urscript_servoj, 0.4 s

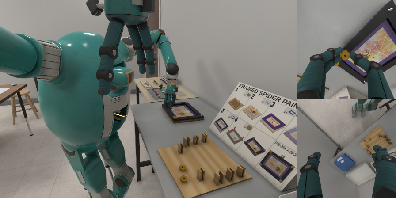R joints 96 81 -47 107 115 -116 -33, 370 -286 1195, 0 0 -100, 0 100 0, 126, tips 0 -75 146, 12 74 147, -12 74 147. L joints 69 101 -94 137 -107 57 133, 254 369 842, -1 1 -100, 21 98 0, 16, tips 0 15 145, 12 -17 146, -12 -18 146. Torso joints 483. Base. Camera 529 -545 1264, -39 84 -37, 91 42 -1
servoj([1.6696, 1.4086, -0.8213, 1.8671, 2.0144, -2.0169, -0.5787]) # right
rq_move(0) # right
set_thumb([0.000, -0.075, 0.146]) # right
set_index([0.012, 0.074, 0.147]) # right
set_middle([-0.012, 0.074, 0.147]) # right
servoj([1.2095, 1.7682, -1.6458, 2.3862, -1.8594, 0.9877, 2.3203]) # left
rq_move(223) # left
set_thumb([0.000, 0.015, 0.145]) # left
set_index([0.012, -0.017, 0.146]) # left
set_middle([-0.012, -0.018, 0.146]) # left
set_torso([0.483])
set_base([0.000, 0.000, 0.0000])

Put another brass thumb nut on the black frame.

servoj([1.6710, 1.4076, -0.8215, 1.8661, 2.0136, -2.0184, -0.5785]) # right
servoj([1.0625, 2.0560, -1.7161, 2.2853, -1.7386, 0.7625, 2.5096]) # left
rq_move(253) # left
set_thumb([0.000, -0.001, 0.138]) # left
set_index([0.012, -0.005, 0.142]) # left
set_middle([-0.012, -0.004, 0.142]) # left
set_base([0.000, 0.000, 0.0001])
